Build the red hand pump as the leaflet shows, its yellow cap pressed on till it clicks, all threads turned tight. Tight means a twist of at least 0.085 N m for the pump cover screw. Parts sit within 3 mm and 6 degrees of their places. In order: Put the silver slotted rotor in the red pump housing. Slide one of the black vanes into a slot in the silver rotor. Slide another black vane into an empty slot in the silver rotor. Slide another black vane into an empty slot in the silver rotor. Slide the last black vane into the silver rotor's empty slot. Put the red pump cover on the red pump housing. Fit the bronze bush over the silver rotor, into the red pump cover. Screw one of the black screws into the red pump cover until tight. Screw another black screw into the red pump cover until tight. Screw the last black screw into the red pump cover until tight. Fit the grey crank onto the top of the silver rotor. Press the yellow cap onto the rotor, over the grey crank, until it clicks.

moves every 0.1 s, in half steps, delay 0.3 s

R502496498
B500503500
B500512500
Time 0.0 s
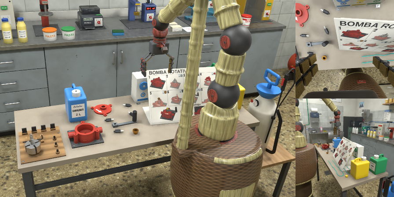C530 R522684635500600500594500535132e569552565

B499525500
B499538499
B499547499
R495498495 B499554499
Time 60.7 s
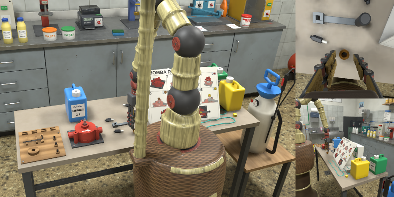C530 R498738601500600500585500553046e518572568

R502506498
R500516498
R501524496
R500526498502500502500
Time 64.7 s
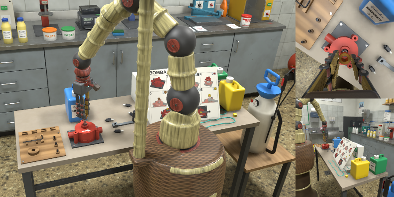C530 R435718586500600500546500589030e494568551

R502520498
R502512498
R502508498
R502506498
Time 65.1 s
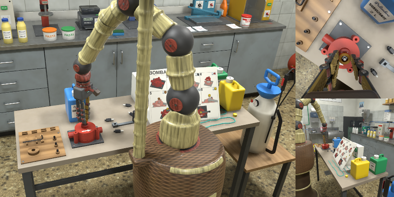C530 R435725586500600500546500589030e491572553

R502502498
hold
hold
R502502498
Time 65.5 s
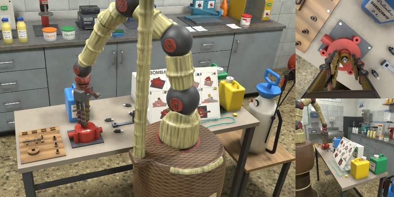C530 R435727586500600500546500589030e490573554

R502506498
R502508498
R502508498500500500514
R502502498
hold
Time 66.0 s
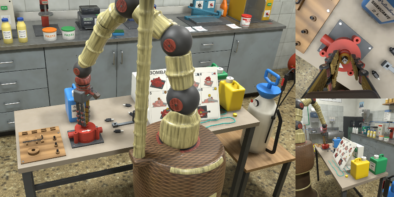C530 R435728586500600500546500589030e489574554

hold
hold
R504496499
hold
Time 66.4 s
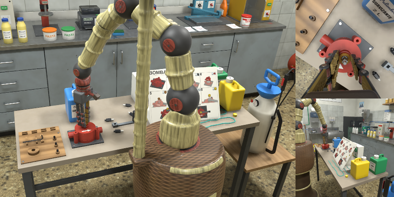C530 R435729586500600500546500589033e488575555

hold
R502496498
hold
hold
R502482498
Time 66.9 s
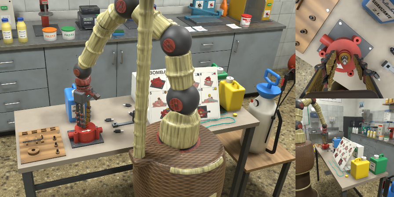C530 R435729586500600500546500589044e488575555

R502466498500500500472
R502450498
R502446498500498500500
R490452498500492502500
R480468496500484500500
R461494492500474500500
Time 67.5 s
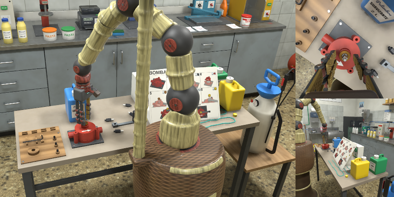C530 R435724586500600500546500589044e491572553

R443516490500462500500
R426540485500450500500
R417556479500444500500
R413566474500440500500
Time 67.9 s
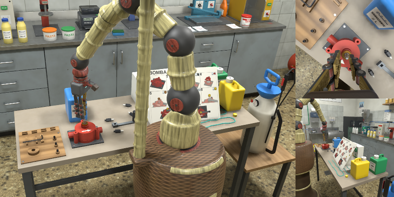C530 R433718585500600500539500592022e492570551

R415568474500440502500
R427560479500446502500
R442550484502456502500
R460534488501468504500
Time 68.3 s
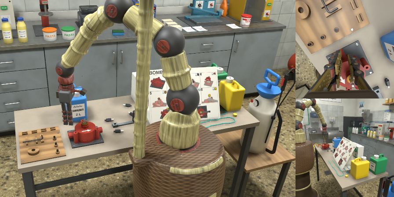C530 R415728582501600500500500600017e478580552

R475522491499478504500
R491508496
R498500498
hold
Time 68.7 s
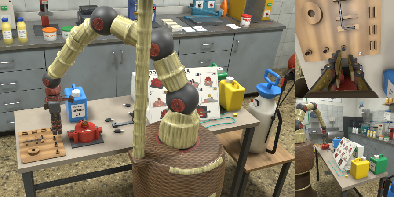C530 R402739578501600500471500596016e467591552

hold
R503506496502498500500
R501512494
R501516494
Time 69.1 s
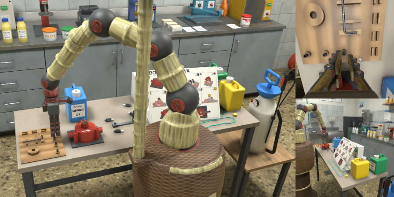C530 R400741578500600499464501593017e465593553

R500512498500500500484
R502506500
R502500500
hold
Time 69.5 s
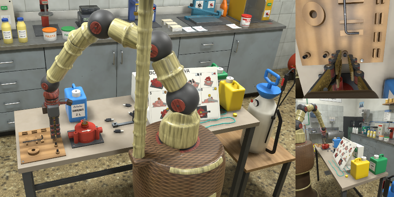C530 R400743577500600500463500593017e464595552

hold
R502498498
R502498498
hold
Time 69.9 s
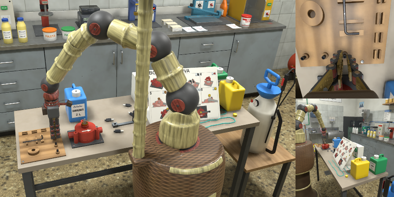C530 R400745577500600500463500593009e464596553

hold
hold
R502484498
R504468499
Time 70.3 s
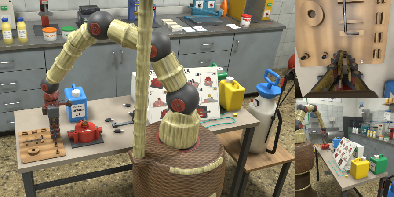C530 R400745577500600500463500593008e464596553

R507452504500492502500
R516446511500478500500
R530450524500456500500
R542456535500434500500
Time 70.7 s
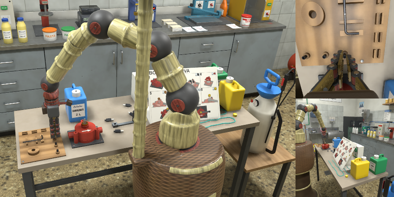C530 R400743577500600500463500593008e465594552

R550464543500422500500
R552468545502418498500
R552472545502416498500
R550476543502416498500
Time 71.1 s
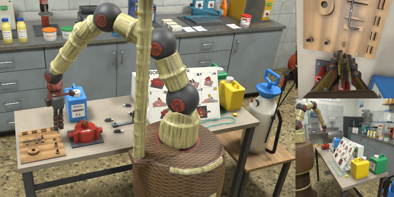C530 R404734581499600500439500580008e471587553

R552478543500416498500
R552482543500418500500
R555490540500418500500
R554498534502422500500
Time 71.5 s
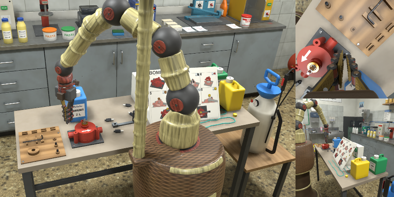C530 R414729590500600500406500534008e478582557

R546504526502438498500
R534508515500456498500
R517504508500476500500
hold
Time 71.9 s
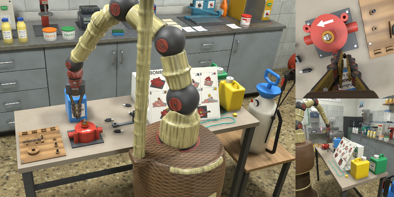C530 R424727599499600500402499479008e484579561

hold
hold
R506498493
R508502489500502498500
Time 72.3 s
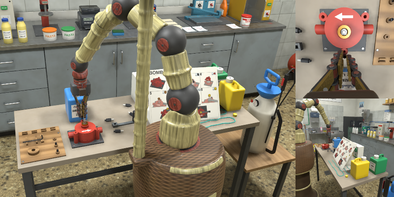C530 R429729601500600500409500459008e485579562

R508508489
R506512493
R503512496
R502508498
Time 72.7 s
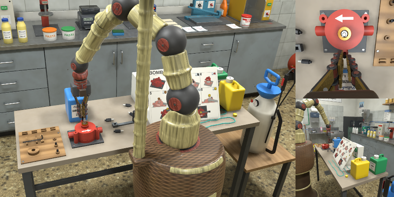C530 R429729600500600500408500460008e485579562

R502504500
R502502498
R502500498
hold
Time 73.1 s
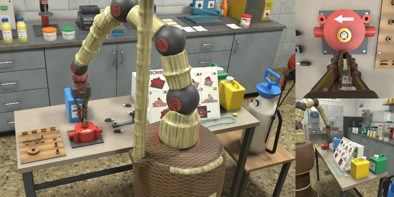C530 R429732600501600500408501460008e484581562

hold
R504500499502548502500
R506500499502596502500
R508500500500624500500
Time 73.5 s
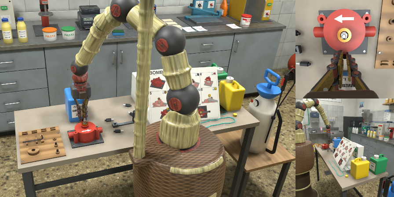C530 R429732600501600500408501460008e484581563

R509500498500628500500
R509500496500628500500
R509500496500628500500
R509500494500628500500
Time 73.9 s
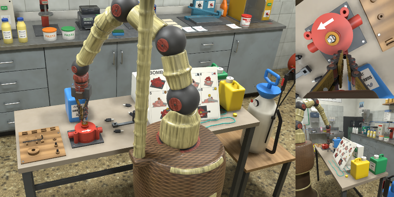C530 R430732600500600500402500521008e484581563

R507500493500628500500
R507500493500628500500
R506500491500628502500
R506500491500628502500
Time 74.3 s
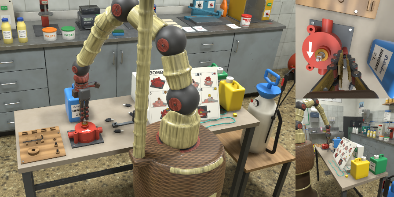C530 R431732599500600500444500583008e485580562

R504500491500628500500
R502500492498628500500
R502498492498628502500
R502498492498628502500
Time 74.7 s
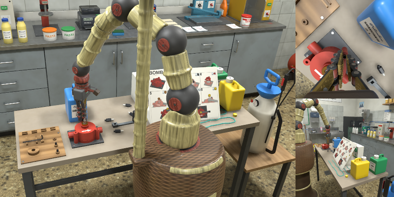C530 R431732598500600501538499593008e485580562

R499498494500628502500
R499498494500628500500
R499498496500628502500
R498498498498628502500
